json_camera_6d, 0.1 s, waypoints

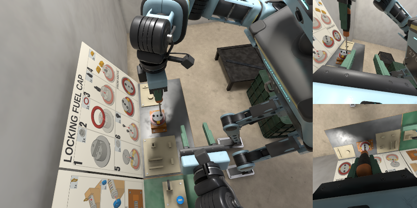R 3 -36 545, 7 52 85, 15 84 -53, 29. L 110 73 508, -8 -69 72, 99 -13 -1, 54. Base. Camera 649, -7 -52 -85
{"right": {"position": [0.003, -0.036, 0.545], "rotation": [0.986, -0.167, 0.023, 0.154, 0.836, -0.526], "gripper": 0.029}, "left": {"position": [0.110, 0.073, 0.508], "rotation": [-0.101, -0.717, -0.690, 0.992, -0.128, -0.012], "gripper": 0.054}, "base": [0.000, 0.000, 0.000]}

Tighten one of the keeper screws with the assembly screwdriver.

{"right": {"position": [0.004, -0.032, 0.549], "rotation": [0.858, -0.466, 0.216, 0.510, 0.717, -0.475], "gripper": 0.000}, "left": {"position": [0.109, 0.073, 0.508], "rotation": [-0.101, -0.718, -0.689, 0.992, -0.128, -0.012], "gripper": 0.054}, "base": [0.000, 0.000, 0.000]}
